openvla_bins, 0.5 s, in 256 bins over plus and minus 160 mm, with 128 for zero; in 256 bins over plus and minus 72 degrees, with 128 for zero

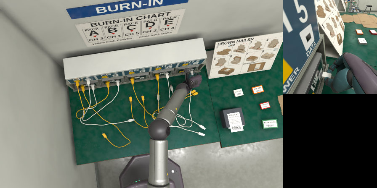R 325 -129 1568, -9 -41 91, 100 -6 7, 2, tips 14 35 124, 16 60 125, 7 45 63, -10 43 56, -22 42 51. Base. Camera 1581, 0 -19 -98

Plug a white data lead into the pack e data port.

125 121 129 127 126 132 1 128 128 128 128 128 128 128 128 128 128 128 128 128 128 128 128 128 128
